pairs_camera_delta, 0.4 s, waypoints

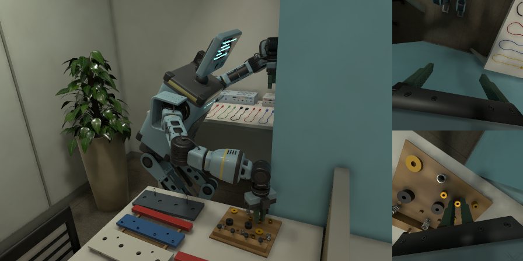R 246 342 1155, 5 92 38, 94 -17 28, 14. L 411 -254 1613, 5 92 38, 41 -37 84, 110. Base. Camera 1547, -5 -92 -38

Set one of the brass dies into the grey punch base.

R: position x=-32 y=-34 z=-2 grip=-8 | L: position x=-1 y=+0 z=+0 | base forward=+0 left=+0 turn_left=+0.0
